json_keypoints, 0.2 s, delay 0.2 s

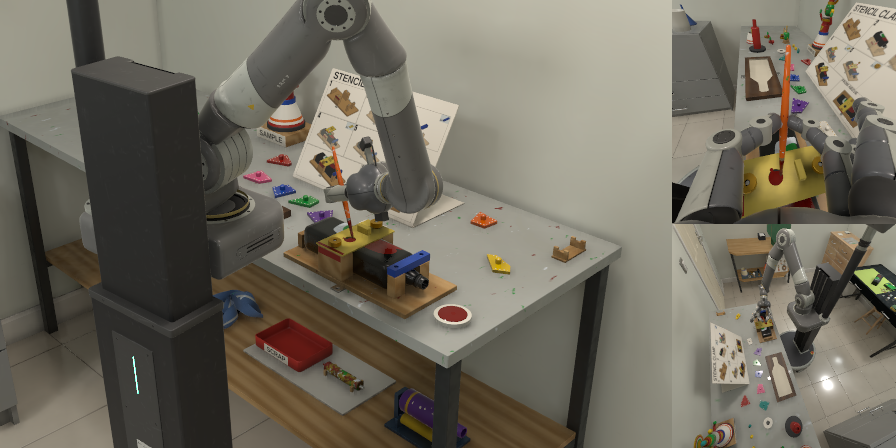R 376 -53 172, 34 86 -38, 93 -36 -1, 5, tips 0 -15 175, 30 98 175, 0 13 177, -30 108 170. Base. Camera -966 -1134 950, 69 57 -45, 63 -78 -1
{"arm": {"points": [335.3, -156.4, 217.0, 364.1, -48.3, 171.8, 387.0, -57.3, 171.6], "thumb": [0.0, -15.0, 174.9], "index": [30.3, 98.1, 175.4], "middle": [0.0, 12.8, 177.5], "ring": [-30.3, 107.8, 170.5]}, "base": [0.0, 0.0, 0.000]}

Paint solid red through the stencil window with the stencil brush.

{"arm": {"points": [328.7, -148.4, 218.0, 359.6, -41.3, 172.6, 378.3, -48.6, 172.5], "thumb": [0.0, 8.1, 163.8], "index": [30.3, 98.0, 175.5], "middle": [0.0, -25.1, 154.5], "ring": [-30.3, 108.3, 169.7]}}
